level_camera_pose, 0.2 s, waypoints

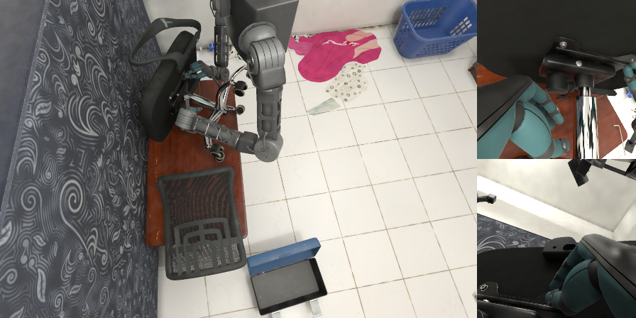R -245 1154 860, -90 -8 -42, 9 -100 -1, 0, tips 16 36 124, 17 54 125, 7 45 63, -10 43 56. L -190 1173 675, 53 62 58, 82 -55 -17, 22, tips 15 -29 124, 21 -66 126, 4 -66 125, -12 -66 122. Base. Camera 1839, 1 94 34, 100 -1 0
R439789465410492458509400499000t500500500i500500500m500500500r500500500 L453793419553562558582445483022t500500500i500500500m500500500r500500500 B500500500

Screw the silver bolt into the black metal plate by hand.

R439789465409492458509400499000t499500500i500501500 L452793419m500500499r500501500
